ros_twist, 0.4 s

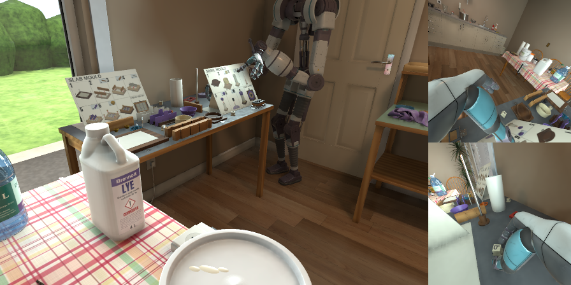R 698 -10 780, 15 62 -77, 97 -23 0, 20, tips 22 30 153, 22 86 154, 9 54 93. L 580 244 999, 78 9 -61, 18 -98 9, 119, tips 21 14 152, 30 -130 154, 6 -130 154. Base. Camera 1464 1858 1304, -35 -85 -40, -93 38 1

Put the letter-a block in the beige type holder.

right_twist: {linear: {x: 0.000, y: 0.000, z: 0.017}, angular: {x: 0.00, y: 0.00, z: 0.00}}
right_gripper: {position: 0.020}
right_thumb: {thumb_x: 0.003, thumb_y: 0.001, thumb_z: 0.001}
right_index: {index_x: 0.000, index_y: 0.000, index_z: 0.000}
right_middle: {middle_x: 0.000, middle_y: 0.000, middle_z: 0.000}
left_twist: {linear: {x: 0.000, y: 0.000, z: 0.000}, angular: {x: 0.00, y: 0.00, z: 0.00}}
left_gripper: {position: 0.119}
left_thumb: {thumb_x: 0.000, thumb_y: 0.000, thumb_z: 0.000}
left_index: {index_x: 0.000, index_y: 0.000, index_z: 0.000}
left_middle: {middle_x: 0.000, middle_y: 0.000, middle_z: 0.000}
cmd_vel: {linear: {x: 0.000, y: 0.000}, angular: {z: 0.000}}
